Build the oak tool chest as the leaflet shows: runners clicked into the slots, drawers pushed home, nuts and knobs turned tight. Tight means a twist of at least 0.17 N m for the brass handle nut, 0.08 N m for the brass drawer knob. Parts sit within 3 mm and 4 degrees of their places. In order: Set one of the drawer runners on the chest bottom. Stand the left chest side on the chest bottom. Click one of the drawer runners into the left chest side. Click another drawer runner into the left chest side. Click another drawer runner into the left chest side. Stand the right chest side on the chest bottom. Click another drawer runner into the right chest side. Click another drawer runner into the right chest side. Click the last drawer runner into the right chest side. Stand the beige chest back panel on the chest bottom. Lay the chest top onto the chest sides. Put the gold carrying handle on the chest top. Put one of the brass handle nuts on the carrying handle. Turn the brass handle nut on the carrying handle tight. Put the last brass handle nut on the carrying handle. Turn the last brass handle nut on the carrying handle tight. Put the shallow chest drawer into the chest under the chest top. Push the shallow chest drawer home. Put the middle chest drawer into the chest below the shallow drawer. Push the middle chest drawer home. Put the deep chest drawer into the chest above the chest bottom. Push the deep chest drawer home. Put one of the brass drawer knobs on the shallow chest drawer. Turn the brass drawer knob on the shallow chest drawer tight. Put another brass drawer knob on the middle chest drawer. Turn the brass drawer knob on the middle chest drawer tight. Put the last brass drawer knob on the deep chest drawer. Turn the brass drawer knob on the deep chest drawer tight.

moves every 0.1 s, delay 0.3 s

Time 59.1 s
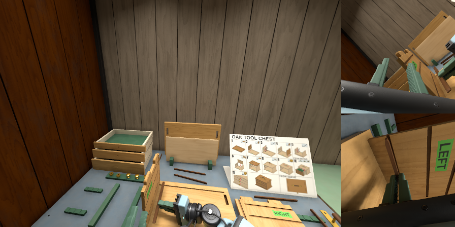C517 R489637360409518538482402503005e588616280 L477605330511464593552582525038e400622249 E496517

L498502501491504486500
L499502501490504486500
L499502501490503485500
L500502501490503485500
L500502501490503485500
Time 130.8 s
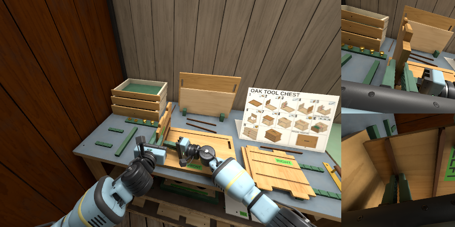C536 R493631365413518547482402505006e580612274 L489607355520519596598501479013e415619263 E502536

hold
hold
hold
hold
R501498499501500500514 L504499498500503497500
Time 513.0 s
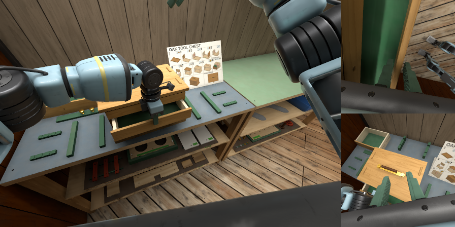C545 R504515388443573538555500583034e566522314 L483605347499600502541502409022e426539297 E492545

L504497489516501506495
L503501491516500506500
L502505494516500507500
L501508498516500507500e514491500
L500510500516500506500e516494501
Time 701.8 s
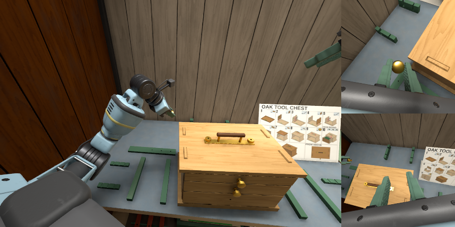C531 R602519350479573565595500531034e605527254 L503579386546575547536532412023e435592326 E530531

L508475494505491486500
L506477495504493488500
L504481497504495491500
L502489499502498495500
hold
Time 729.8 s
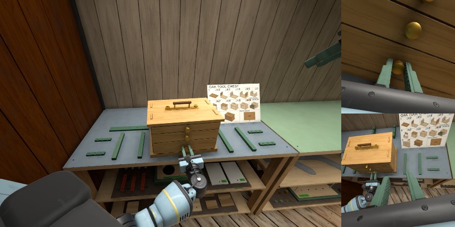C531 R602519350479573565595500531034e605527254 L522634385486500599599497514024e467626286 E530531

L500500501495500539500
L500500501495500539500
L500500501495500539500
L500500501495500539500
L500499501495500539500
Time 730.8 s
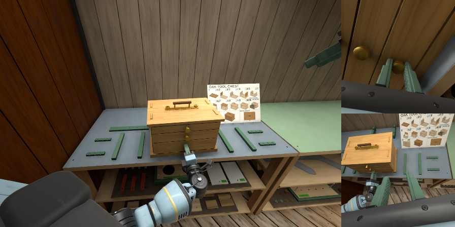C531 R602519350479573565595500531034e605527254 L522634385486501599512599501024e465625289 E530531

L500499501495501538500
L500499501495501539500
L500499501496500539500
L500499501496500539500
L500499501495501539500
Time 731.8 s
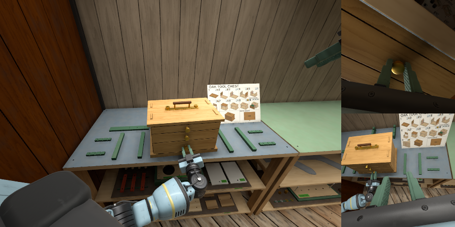C531 R602519350479573565595500531034e605527254 L522634385486501599403520486024e463623293 E530531

L501499501495501539500
L501499501495501539500
L501499501495501539500
L501499501495501538500
L501499501495501539500
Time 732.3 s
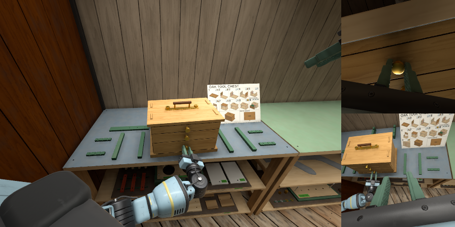C531 R602519350479573565595500531034e605527254 L521634385485501599415449488024e462622296 E530531

L501499501496501531500
L501499501498501516500
hold
hold
L501499501500500499518
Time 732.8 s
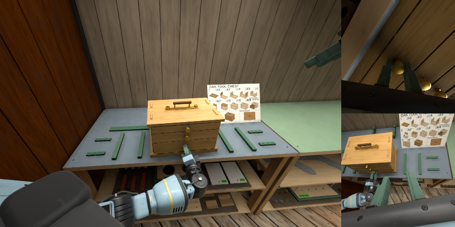C531 R602519350479573565595500531034e605527254 L521634385485501599463407495024e461620299 E530531

hold
hold
hold
L500501499501500498500
L500500500503500480500
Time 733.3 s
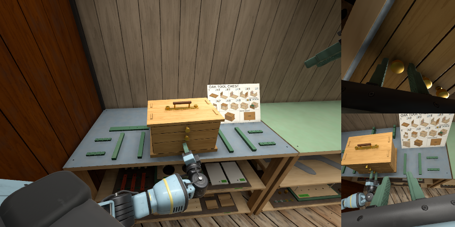C531 R602519350479573565595500531034e605527254 L521633386485501599464407495042e461620300 E530531

L500500500505500460500
L500500500506500450500
L500500499507500448500
L500499500507499447500
L500500500507500447500
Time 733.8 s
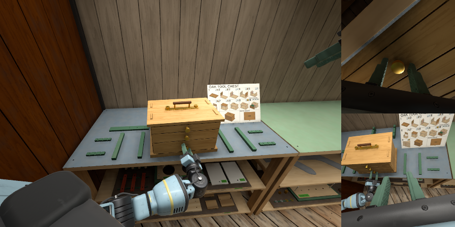C531 R602519350479573565595500531034e605527254 L521634385485501599431429490042e461621298 E530531

L500500500507500447500
L500500500507499447500
L500500500507499448500
L500500500507500448500
L500500500507500447500
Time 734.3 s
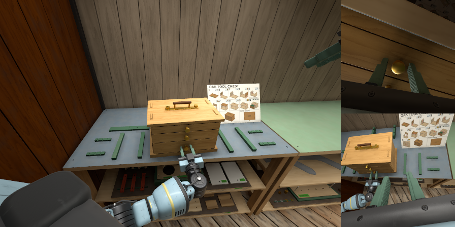C531 R602519350479573565595500531034e605527254 L522634385486501599403521486042e462623294 E530531

L500500500507499447500
L500500500507499447500
L500500499507500448500
L500500500507500448500
L500500500506499447500
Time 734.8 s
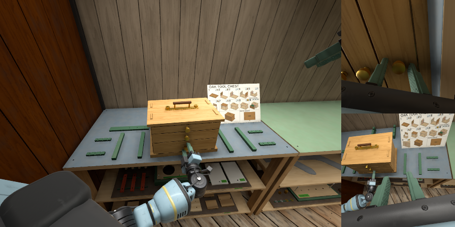C531 R602519350479573565595500531034e605527254 L522634385486501599465594495042e465624290 E530531

L501500500506499448500
L501500500507500448500
L500500500507500448500
L499500500507500447500
L500500500507500447500
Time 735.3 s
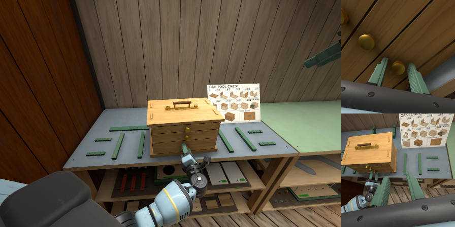C531 R602519350479573565595500531034e605527254 L522634385486501599559581508042e467625287 E530531

L501500500507500447500
L500500500506500447500
L500500500506500447500e500500499
L500500500507499448500
L500499500507499451500
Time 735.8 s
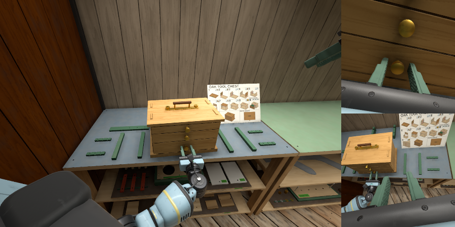C531 R602519350479573565595500531034e605527254 L522634385487500599599494513042e468626285 E530531

L500500500504500467500
L500500500502500487500
hold
hold
hold
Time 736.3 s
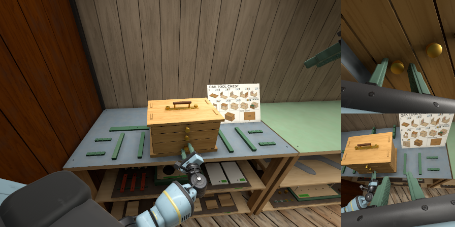C531 R602519350479573565595500531034e605527254 L522634385486501599565424509042e469626284 E530531

L499500499
L498500499499500501460
L498500499499500501460
L499500500500500500463
L500500500500500500500
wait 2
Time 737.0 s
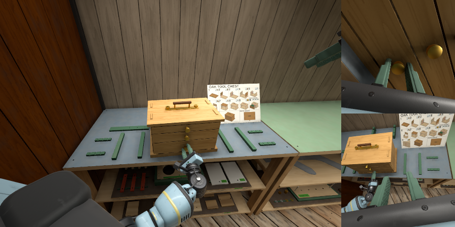C531 R602519350479573565595500531034e605527254 L522634385486501599565425510024e468626283 E530531

L500500501
hold
L500500502
hold
L500500501500500502500
L500500501498500515500
L500500502496500530500
L500500502495500537500
L500501501495500539500
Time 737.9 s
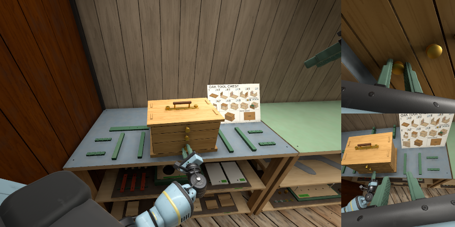C531 R602519350479573565595500531034e605527254 L522634385486501599568428510024e468626284 E530531

L499501501495500539500
L499501502494500540500
L499501502494500539500
L499501502494500539500
L499501501495500539500
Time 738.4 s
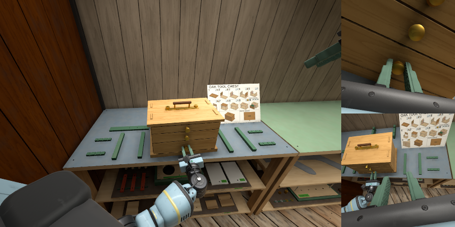C531 R602519350479573565595500531034e605527254 L522634385486500599598489514024e468626285 E530531

L498500502495500539500
L498500502495500540500
L498500502495500540500
L498500501495500539500
L498500501495500539500
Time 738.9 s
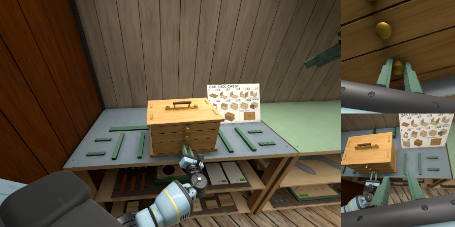C531 R602519350479573565595500531034e605527254 L522634385486500599580559511024e467625286 E530531

L498500502495500539500
L499500502495500539500
L499499502495499539500
L499499502495500540500
L499499501495500540500
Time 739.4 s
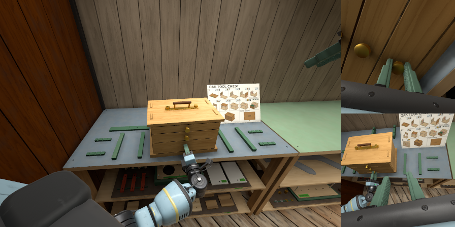C531 R602519350479573565595500531034e605527254 L522634385486500599520598503024e466625288 E530531

L499499501495500539500
L499498502495500539500
L499498502495500539500
L500498501496500539500
L500498501496500539500
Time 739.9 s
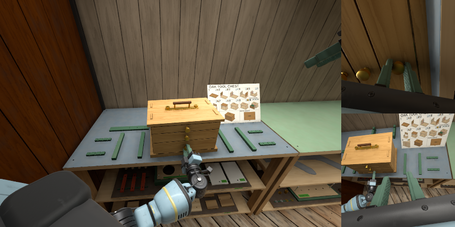C531 R602519350479573565595500531034e605527254 L522634385486500599449585493024e465625289 E530531

L500497501496501539500
L500497501496501539500
L501497501496500539500
L501498501495500538500
L501498501495501538500
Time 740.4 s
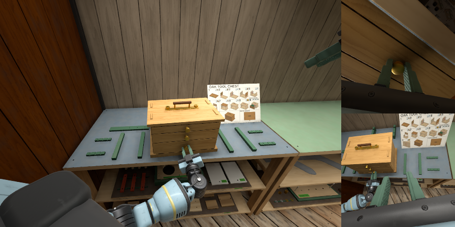C531 R602519350479573565595500531034e605526254 L522634385487500599405528487024e464624291 E530531

L501498501496501539500
L501498501496501539500
L501498501495501539500
L502498501495501539500
L502498501496501539500
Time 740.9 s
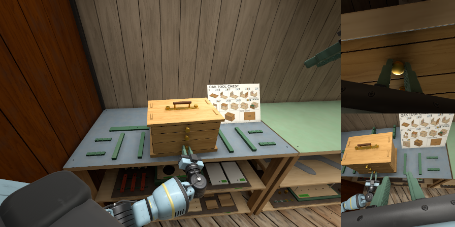C531 R602519350479573565595500531034e605527254 L521634385486501599411456488024e462623294 E530531

L501498501496501537500
L501499501497500525500
L501499501499500510500
hold
hold
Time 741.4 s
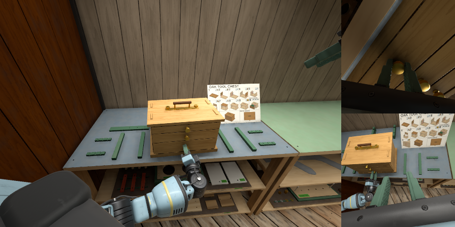C531 R602519350479573565595500531034e605527254 L521634385486501599461408495023e461622297 E530531

L500500500500500500519
hold
hold
hold
L500500500501500491500
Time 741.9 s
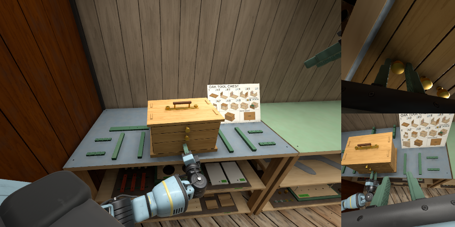C531 R602519350479573565595500531034e605527254 L521634385486501599465406496037e461621297 E530531

L501499501504500471500
L502499501506500454500
L501499500507500448500
L500500500507500448500
L500499500507500448500
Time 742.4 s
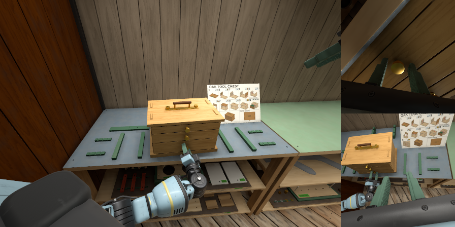C531 R602519350479573565595500531034e605527254 L522634386486501599440420492042e461622296 E530531

L500500500507499448500
L500500500506499447500
L500500500507500447500
L500499500507500447500
L499500500507499447500
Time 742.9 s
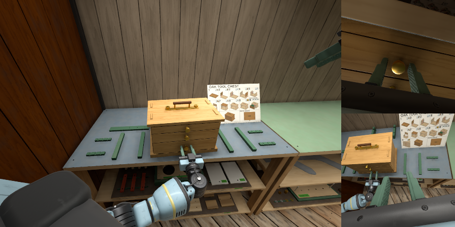C531 R602519350479573565595500531034e605527254 L522634386486500599401508486042e463623292 E530531

L500500499507499447500
L500500499507500448500
L500500500507500448500
L500500500507500447500
L500500500506500447500
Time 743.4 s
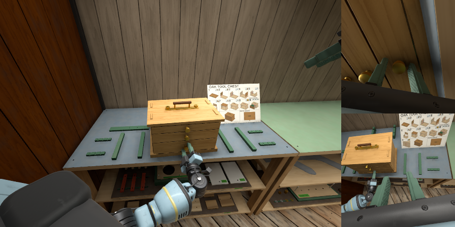C531 R602519350479573565595500531034e605527254 L522634385486500599454588493042e466625289 E530531

L500500500506500448500
L500500500507499448500
L499500500507499447500
L500500500507500447500
L500500500507500447500
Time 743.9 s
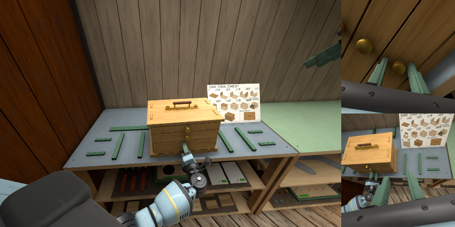C531 R602519350479573565595500531034e605527254 L522634385486500599548587507042e467625286 E530531

L500500500507500448500
L500500500507500448500
L500500500507500447500
L500499500507500447500
L501500500507500447500
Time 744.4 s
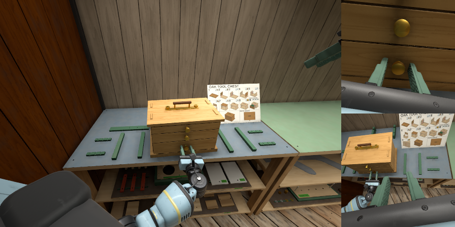C531 R602519350479573565595500531034e605527254 L522634385486500599599506514042e469626284 E530531

L500500500506500456500
L500500500503500477500
L500500500501500493500
hold
hold
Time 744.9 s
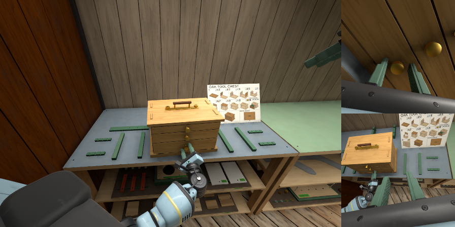C531 R602519350479573565595500531034e605527254 L522634385486500599566426510042e470626283 E530531

L499500500
L499501499499500501500
L498501499499500501460
L499500499500500501460
L500500500500500500463
L500500500500499500500
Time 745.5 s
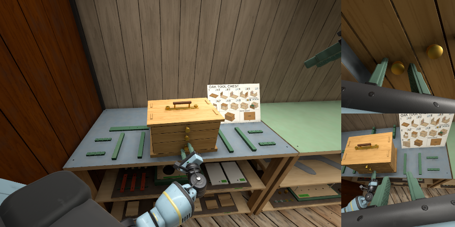C531 R602519350479573565595500531034e605527254 L522634385486501599565425510042e469626283 E530531

hold
L500501501500500500500
hold
L500500502
hold
hold
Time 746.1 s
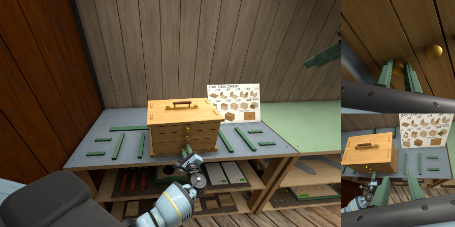C531 R602519350479573565595500531034e605527254 L521634385486500599565425510023e470626283 E530531

L500500501499500506500
L500500501497500521500
L500501501496500534500
L500501502495500539500
L499501502494500539500
L499501501494500539500
